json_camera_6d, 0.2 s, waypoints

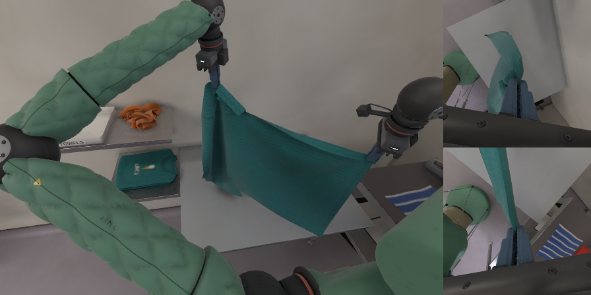R 433 25 586, 7 60 80, 45 -73 51, 4. L -19 -213 669, 8 59 80, 44 -74 51, 4. Base. Camera 966, 2 -74 -67
{"right": {"position": [0.433, 0.025, 0.586], "rotation": [-0.892, -0.319, 0.319, 0.445, -0.735, 0.512], "gripper": 0.004}, "left": {"position": [-0.019, -0.213, 0.669], "rotation": [-0.896, -0.311, 0.318, 0.438, -0.742, 0.507], "gripper": 0.004}, "base": [0.000, 0.000, 0.000]}

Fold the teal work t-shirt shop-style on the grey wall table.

{"right": {"position": [0.457, 0.010, 0.573], "rotation": [-0.929, -0.257, 0.267, 0.364, -0.775, 0.517], "gripper": 0.003}, "left": {"position": [-0.012, -0.205, 0.629], "rotation": [-0.931, -0.259, 0.258, 0.359, -0.780, 0.512], "gripper": 0.000}, "base": [0.000, 0.000, 0.000]}
